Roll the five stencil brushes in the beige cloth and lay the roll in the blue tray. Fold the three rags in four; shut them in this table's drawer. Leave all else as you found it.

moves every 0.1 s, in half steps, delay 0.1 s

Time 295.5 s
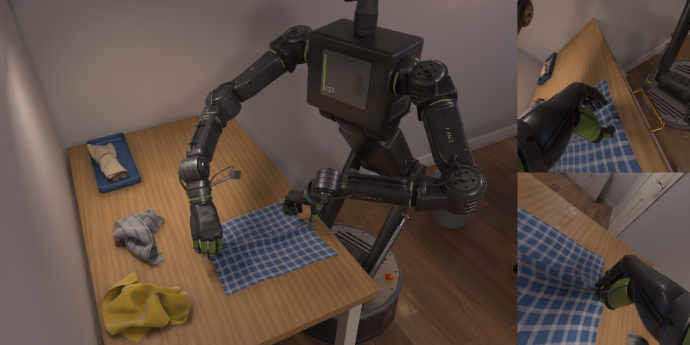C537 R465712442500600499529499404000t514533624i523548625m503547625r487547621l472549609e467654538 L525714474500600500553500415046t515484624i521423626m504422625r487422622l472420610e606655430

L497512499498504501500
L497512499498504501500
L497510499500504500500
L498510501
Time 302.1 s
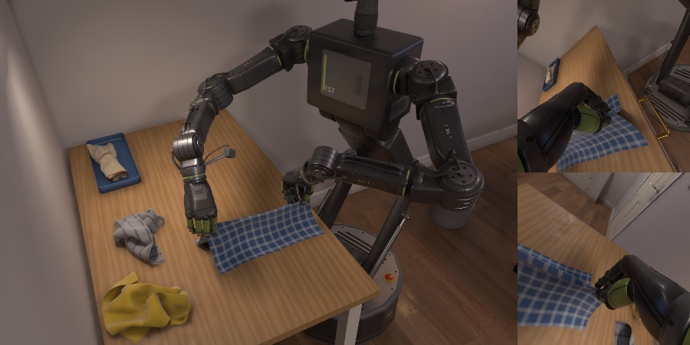C537 R461697448500600500529500404000t514533624i523548625m503547625r487547621l472549609e460647547 L522699480500600500552500415000t515462625i522447626m504449627r487452622l472451609e601650429

R487462537500504500500 L491458538e473478496
R487464539 L491462538500498500500e470482499
R489464539500502500500 L491466538500498500500e468488502
R490468534500502500500 L490468534500498500500
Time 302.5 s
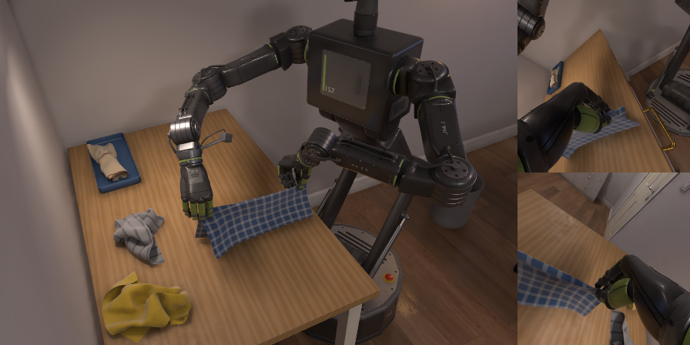C537 R459690455500600500527500404000t514533624i523548625m503547625r487547621l472549609e456644553 L520692486500600500553500415000t515462625i522447626m504449627r487452622l472451609e596647428

R492476529500502500500 L493476526
R494480522 L495482521500498500500
R496488512 L498490511
hold
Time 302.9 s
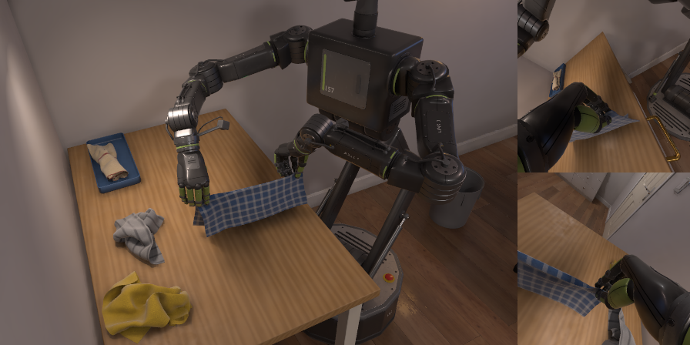C537 R457685461500600500526500404000t514533624i523548625m503547625r487547621l472549609e453642559 L518687493500600500554500416000t515462625i522447626m504449627r487452622l472451609e591645429

L503498501
hold
hold
hold
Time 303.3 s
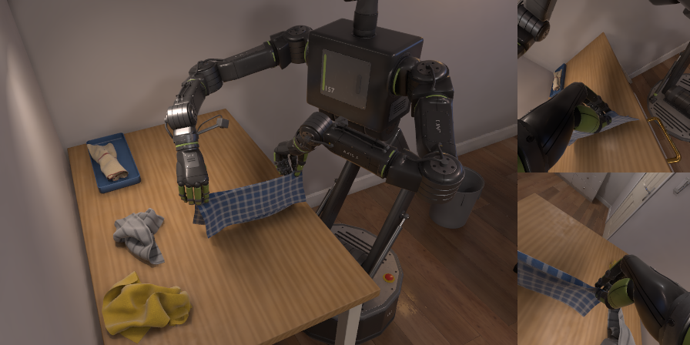C537 R457685461500600500526500404000t514533624i523548625m503547625r487547621l472549609e453642559 L518686492500600500555500416000t515462625i522447626m504449627r487452622l472451609e591645429

hold
hold
hold
hold
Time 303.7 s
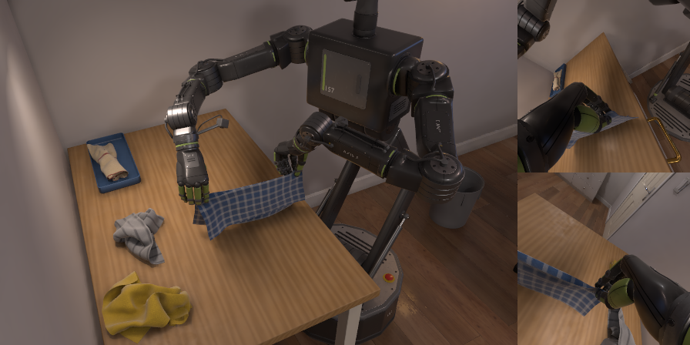C537 R457685462500600500526500404000t514533624i523548625m503547625r487547621l472549609e453642559 L518687493500600500555500416000t515462625i522447626m504449627r487452622l472451609e591645429

hold
hold
hold
hold
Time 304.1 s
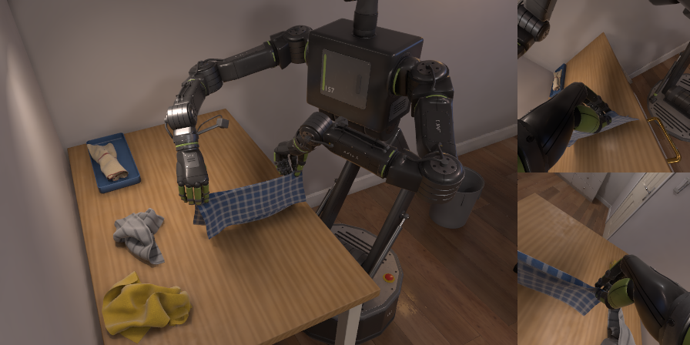C537 R457685462500600500526500404000t514533624i523548625m503547625r487547621l472549609e453642559 L518687493500600500555500416000t515462625i522447626m504449627r487452622l472451609e591645429

hold
hold
hold
hold
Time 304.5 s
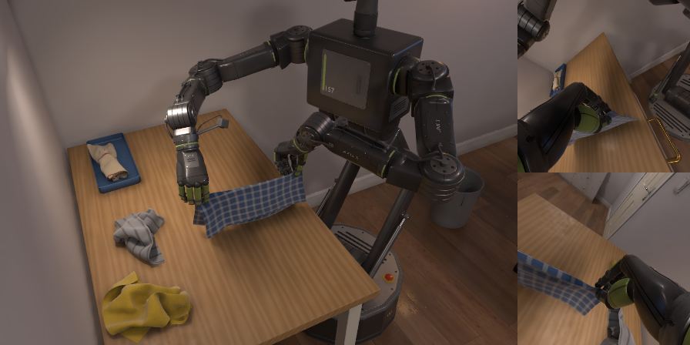C537 R457685462500600500526500404000t514533624i523548625m503547625r487547621l472549609e453642559 L518687493500600500555500416000t515462625i522447626m504449627r487452622l472451609e591645429

hold
hold
hold
hold
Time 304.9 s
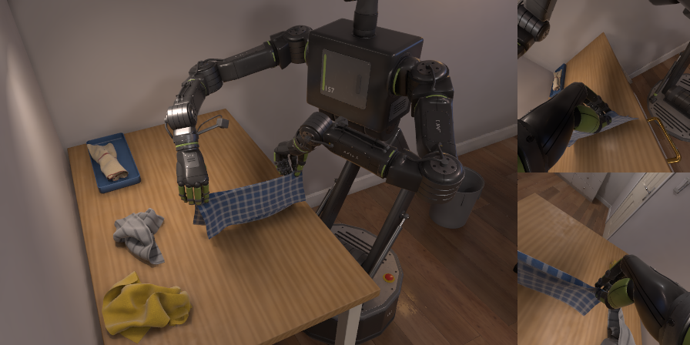C537 R457685462500600500526500404000t514533624i523548625m503547625r487547621l472549609e453642559 L518687493500600500555500416000t515462625i522447626m504449627r487452622l472451609e591645429

hold
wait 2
R496504517500498500500 L493502516500504500500
R489510532500496500500 L484504530500506500500
R484516541500496500500 L480508538500504500500
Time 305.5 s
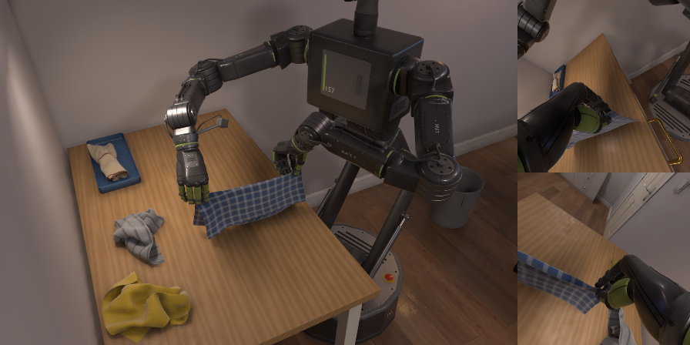C537 R456686465500600500527500404000t514533624i523548625m503547625r487547621l472549609e453643562 L517687495501600500552500415000t515462625i522447626m504449627r487452622l472451609e587646430

R484518543 L479512540500502500500
R486520540496498500500 L482516541497502499500
R487520537493498498500 L485520538493500498500
R487522537490500497500 L486524536490500495500
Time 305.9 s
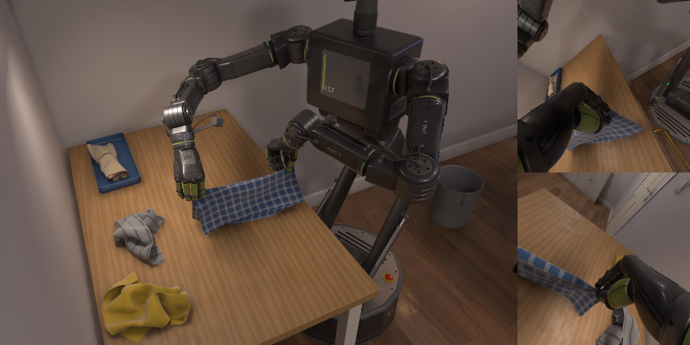C537 R452690473501600497529497404000t514533624i523548625m503547625r487547621l472549609e452646571 L512691504502600498551497414000t515462625i522447626m504449627r487453622l472451609e578648433

R485524538490500495500 L483524534490500495500
R486526536490500495500 L483524534492500495500
R485524534489500498500 L485524534492500495500
R488526535490500497500e503512542 L488526535492500495500
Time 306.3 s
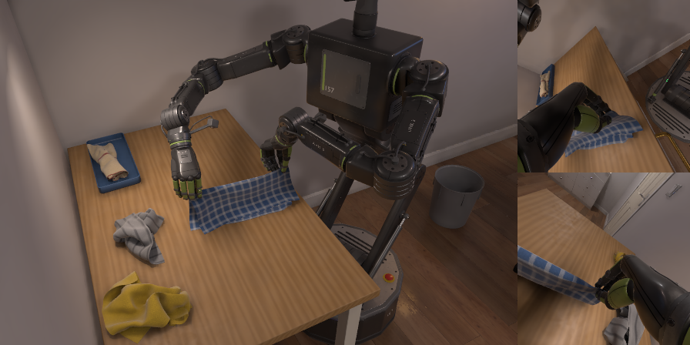C537 R449696479503599490529490405000t514533624i523548625m503547625r487547621l472549609e452650579 L509696510506599491551490414000t515462625i522447626m504448627r487453622l472451609e570649437

R488526535490500497500 L488526535490500495500
R490526534490500497500 L487526533490498495500
R487526533490500497500 L487526533492500495500
R487528533490500497500 L487528533492500497500
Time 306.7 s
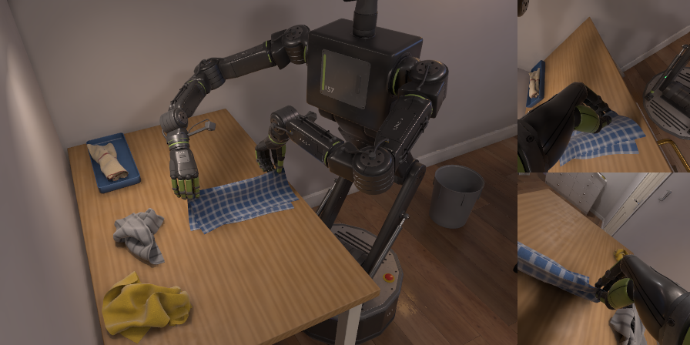C537 R445702487506598482528481406000t514533624i523548625m503547625r487547621l472549609e454653590 L506703518511598483550480416000t515462625i522447626m504448627r487453622l472451609e558650445

R487528533490500497500 L487528533492500497500
R487526533490500497500 L487526533492500497500
R489524532490500497500 L487526533492500497500
R489526532491500499500 L487526533492500497500
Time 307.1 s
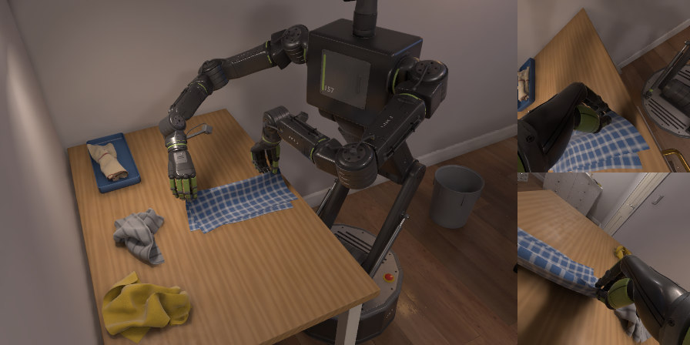C537 R442708494508596475528473408000t514533624i523548625m503547625r487547621l472549609e456657597 L502709525514596477549474417000t515462625i522447626m504448627r487453622l472451609e551653453

R487528533493500498500 L487526533492500497500e472518543
R487526533493500498500 L487526533494500496500e480532547
R488524535493500498500 L487524533494500496500e485540549
R488522535495500498500 L487522533495500498500e487542550
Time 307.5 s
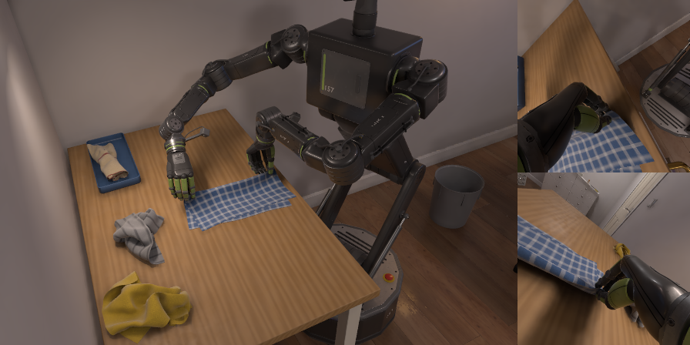C537 R439714500509595470527469409000t514534624i523548625m503547625r487547621l472549609e458659601 L500715531517595473549468418000t515462625i522447626m504448627r487453622l472451609e547656460

R489520532 L489520532497500499500e490538547
R493510520497500499500 L494512522e495522530
R498502507 L498502507498500501500e497508514
L502498499e499500503
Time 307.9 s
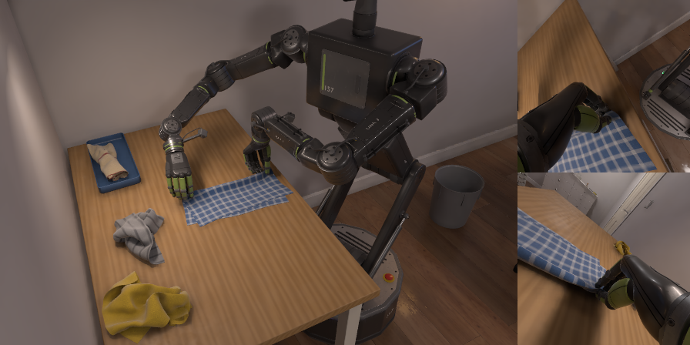C537 R437717505510594467527466410000t514534624i523548625m503547625r487547621l472549609e460661604 L497718536518594471548466419000t515462625i522447626m504448627r487453622l472451609e545664469

hold
hold
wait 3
R504496499 L504498499
hold
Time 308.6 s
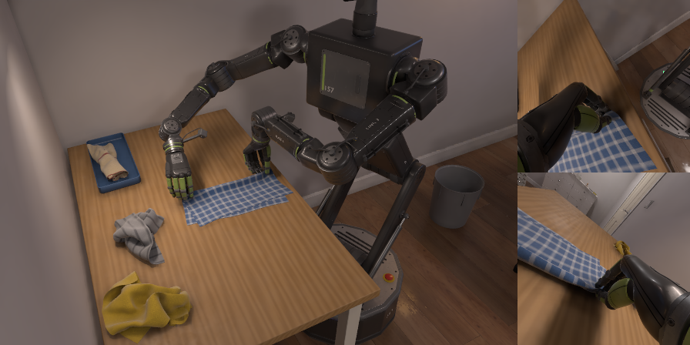C537 R437718505510594467527466410000t514534624i523548625m503547625r487547621l472549609e460661604 L497718536517594471548466419000t515462625i522447626m504448627r487453622l472451609e545664469

R504498499 L504498499
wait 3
Lt502482494i498510496m500506497r500498500l500498501
Lt501493497i499501498m500498498r500492501l499493501
Lt501505499i499489500m500489499r500485501l499487501
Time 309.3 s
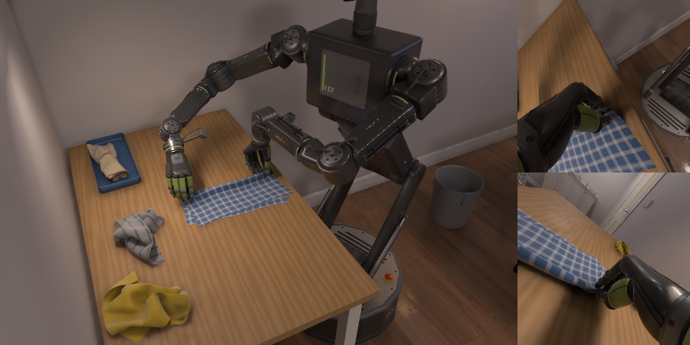C537 R437718505510594467527466410000t514534624i523548625m503547625r487547621l472549609e460662604 L497718536517594471548466419000t515462625i522447626m504448627r487452622l472450609e545664469

Lt501510500i500487500m500486500r500484500l500486500
Lt501512500i500488499m501488499
Lt500508501i500495500m500494500r500494499l501493499
Lt500502500m500499499l501496500
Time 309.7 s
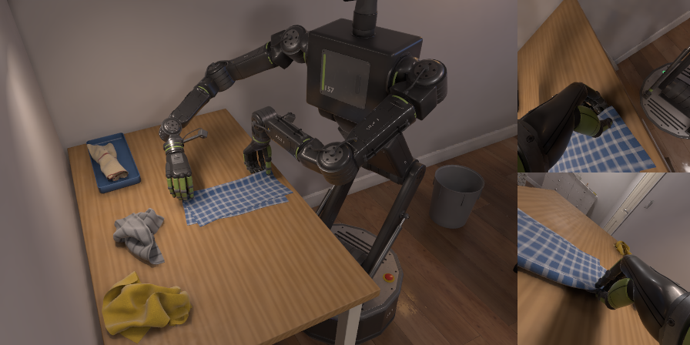C537 R437718505510594467527466410000t514534624i523548625m503547625r487547621l472549609e460662604 L497718536517594471548466419019t515469624i521435626m504435626r487437622l472437610e545664469

Li500501500l501497500
Lm500501500
L503498501
L501496504
hold
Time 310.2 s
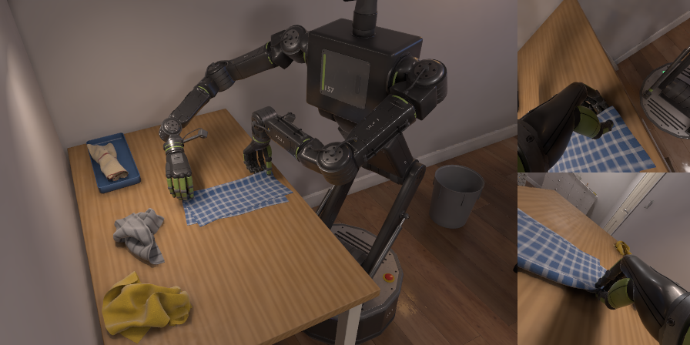C537 R437718505510594467527466410000t514534624i523548625m503547625r487547621l472549609e460662604 L497718536517594471548466419022t515472624i521435625m504434625r487434621l473432609e545664469

L501494502
L503492501
L503484501503500501500
L502474499506500504500
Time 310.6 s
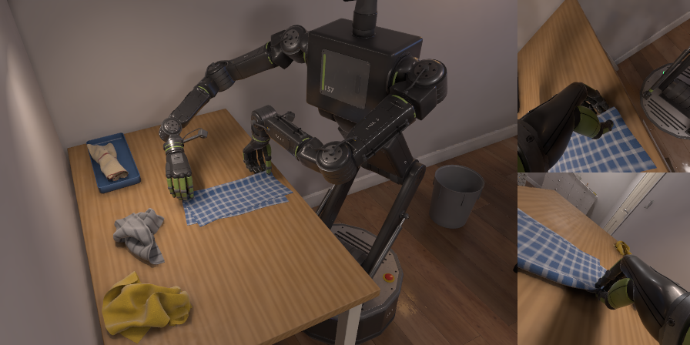C537 R437718505510594467527466410000t514534624i523548625m503547625r487547621l472549609e460662604 L497717536517594471548466419022t515472624i521435625m504435625r487434621l473432609e544663470

L505472496508500505500
L508478493509500507500
L516486485512500508500
L525490475516498509500
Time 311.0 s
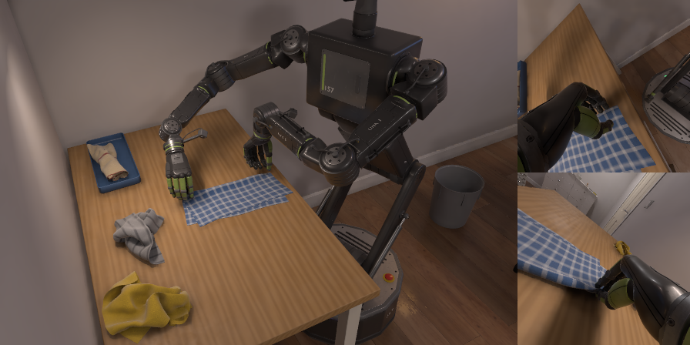C537 R437718505510594467527466410000t514534624i523548625m503547625r487547621l472549609e460662604 L498712536513596477549473417022t515472624i521435625m504435625r487434621l473432609e548664464

L534494465519500510500
L540496459520500512500
L540498459520500514500
L539502461520500514500
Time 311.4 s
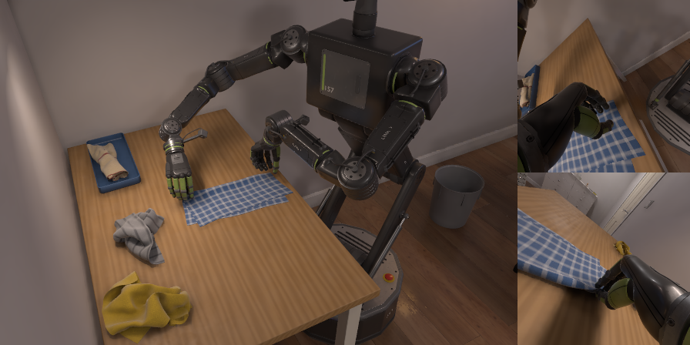C537 R437718505510594467527466410000t514534624i523548625m503547625r487547621l472549609e460662604 L503711530507599489551487415022t515472624i521435625m504435625r487434621l473432609e558667455

L535508463520500512500
L533516464522500513500
L529524469520500512500
L523526476514500509500
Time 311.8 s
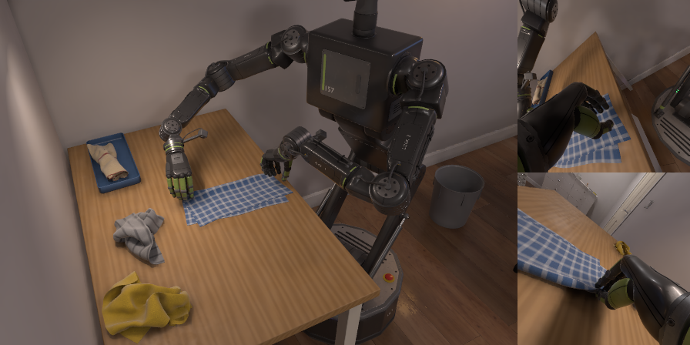C537 R437718505510594467527466410000t514534624i523548625m503547625r487547621l472549609e460662604 L510713522497600505551505414021t515472624i521435625m504435625r487434621l473432609e576672446

L512524487508500505500
L507522495
L503516501
hold
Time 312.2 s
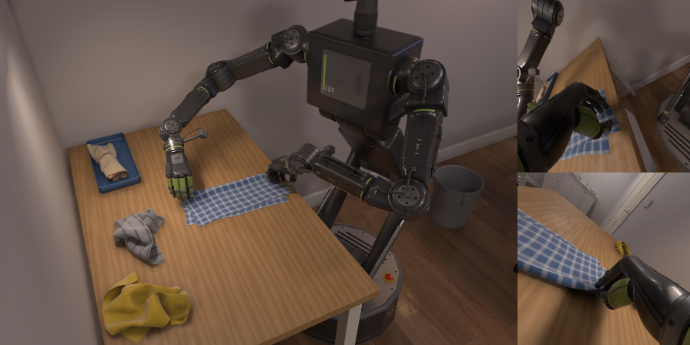C537 R437718505510594467527466410000t514534624i523548625m503547625r487547621l472549609e460662604 L513719519493599512551514415021t515472624i521435625m504435625r487434621l473432609e586675445

L502500499
hold
hold
L502500499
L503504501
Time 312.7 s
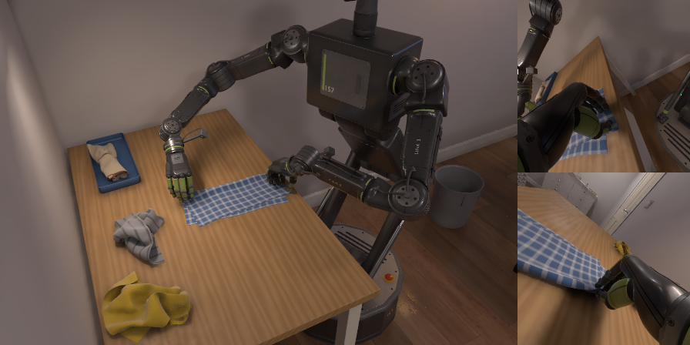C537 R437718505510594467527466410000t514534624i523548625m503547625r487547621l472549609e460662604 L513720519493599512551514415021t515472624i521435625m504435625r487434621l473432609e586675445

L503506501
L503506501
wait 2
L503502501
Lt499501501
L503502497
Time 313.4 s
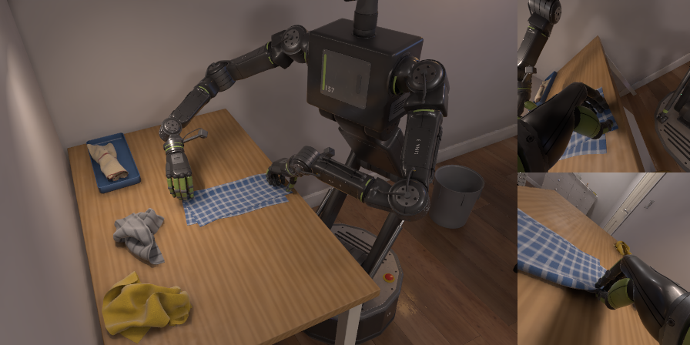C537 R437718505510594467527466410000t514534624i523548625m503547625r487547621l472549609e460662604 L513720519493599511551514415021t515471624i521435625m504435625r487434621l473432609e585675445

L503502492
L504502488t499502500
L504502488
L504502488t499504500
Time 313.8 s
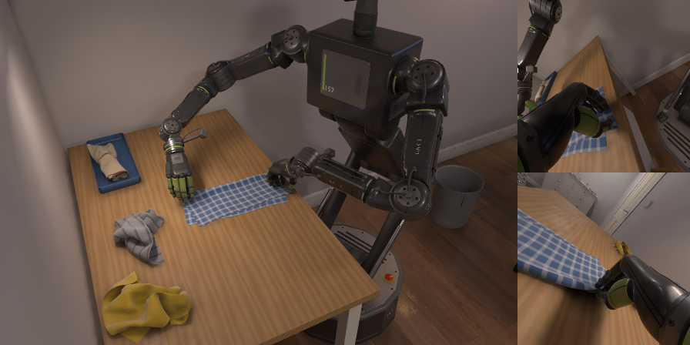C537 R437718505510594467527466410000t514534624i523548625m503547625r487547621l472549609e460662604 L513721518493599512551514415019t515469624i521435625m504435625r487434621l473432609e586675444

L504502488t499505501
L501502487
L501502487t499506501
L503504486
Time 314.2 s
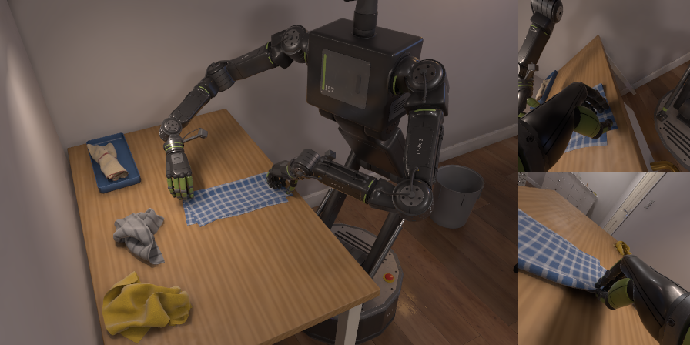C537 R437717505510594467527466410000t514534624i523548625m503547625r487547621l472549609e460662604 L513721515493599512551514415020t515470624i521435625m504435625r487434621l473432609e588674443

L503504486t500506501
L503502486
L503502486t500507502
L503504486
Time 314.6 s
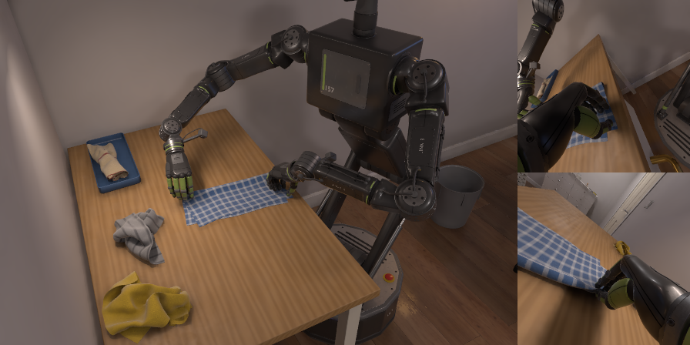C537 R437718505510594467527466410000t514534624i523548625m503547625r487547621l472549609e460662604 L513721513493599512551514415020t515471624i521435625m504435625r487434621l473432609e588673442

L503504486t499507501
L504504488
hold
hold
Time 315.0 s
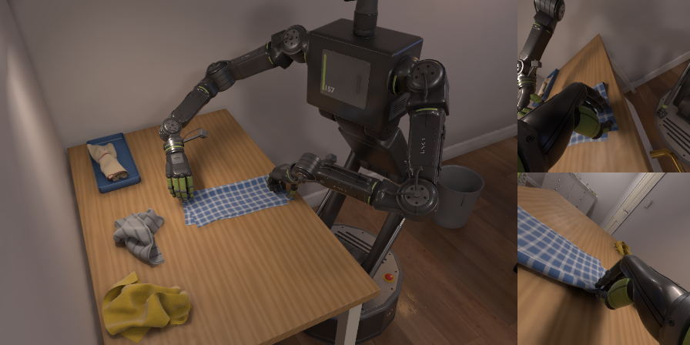C537 R437718505510594467527466410000t514534624i523548625m503547625r487547621l472549609e460662604 L513720511493599512551514415022t515472624i521435625m504435625r487434621l473432609e589673442

Lt499506501
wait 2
Rt503516495i497492497m501497498r500501500l500502500 L504502499
Rt502508498i498501500m501506500r500508501l499506500 L504500499t499505501
R503496501t501498500i498513501m500515500r500513501l500515500 L504498499
R501496504t501494500i500514500m500514500r500516500l500517500 L504496499
R501494504i499518499m500513499l502508500 L504492499t499502501
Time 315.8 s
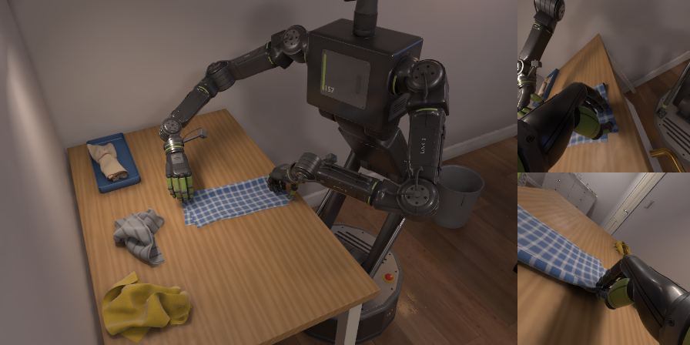C537 R437717505510594467527466410009t515533624i521556626m504559625r487559622l472562610e460661604 L513720511493599512551514415025t514476625i521435625m504435625r487434621l473432609e590672441

R501492504i499511500m500507500r500507499l501506500 L504490499
R501490502i499505500r500503500 L502490499t500497500
R501486502503500501500 L501494497503502501500t501495499
R502478499505500502500 L500496496
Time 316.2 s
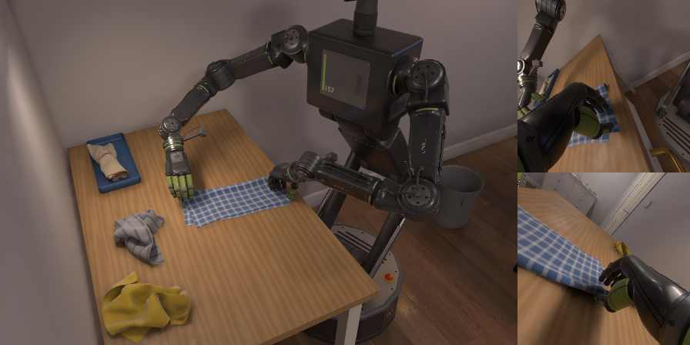C537 R437716506510594468527466410023t515528624i521566625m504566625r487566622l473567610e460660605 L513719511493599512551514415024t514474625i521435625m504435625r487434621l473432609e590672441

R504470499510500503500 L502496493503500501500
R508474493512500504500 L501496491503500503500
R508482486515500505500 L499498487506500504500
R510488477516502509500 L499498487506500504500
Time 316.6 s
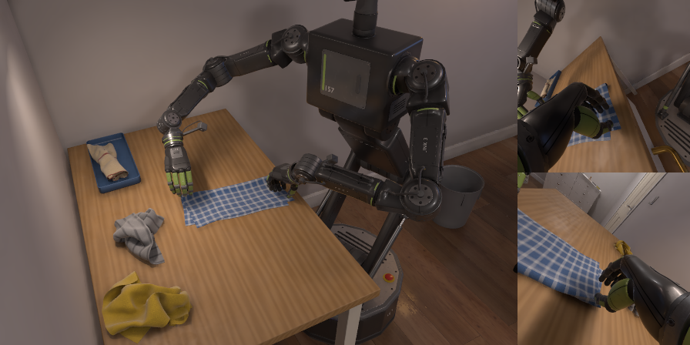C537 R437711505507597476528475407023t515528624i521566625m504566625r487566622l473567610e458657603 L513718509491598515551518416022t515472625i521435625m504435625r487434621l473432609e591672440

R515488466520502512500e482478466 L499498486505500502500
R518490459520502512500 L499498486506500504500
R519490454520504514500 L499496486506500504500
R519494456520504514500 L499496487506500504500
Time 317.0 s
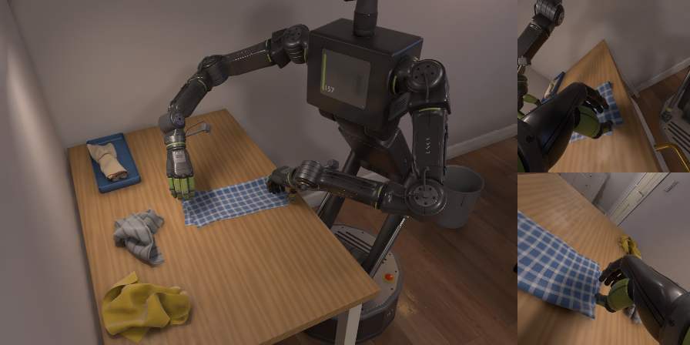C537 R439710498500599488528489405023t515528624i521566625m504566625r487566622l473567610e455653598 L512718506489598519550522416022t515472625i521435625m504435625r487434621l473432609e593672440

R520496458520504514500 L499498487505500502500
R524502456523504515500 L502500489505500502500
R526506456524502517500 L500498489505500502500
R525512454522502517500 L501498491
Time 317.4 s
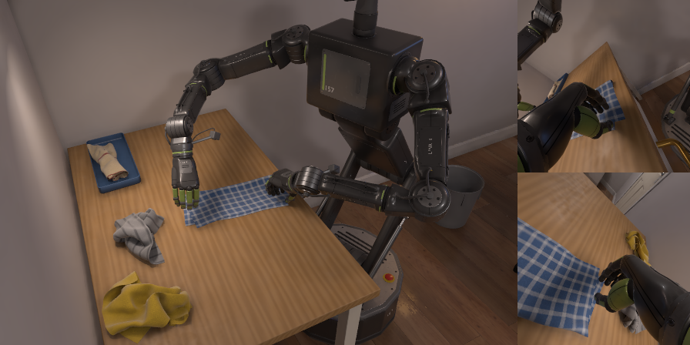C537 R444711488488599507525510404023t515528624i521566625m504566625r487566622l473567610e453652582 L511718503487596523550526417022t515472625i521435625m504435625r487434621l473432609e596672440

R524518456519502516500 L500498496503502501500
R519518467514502514500 L502500499
R514520480511502511500 L502502499
R507520491 L503506501
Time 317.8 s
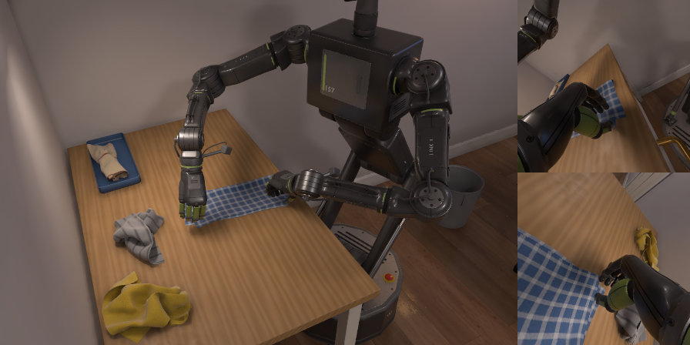C537 R447715481478596519522524405023t515528624i521566625m504566625r487566622l473567610e454652569 L511719502487596524549528417022t515472625i521435625m504435625r487434621l473432609e596672440

R504518499 L501508502
R501510502
hold
hold
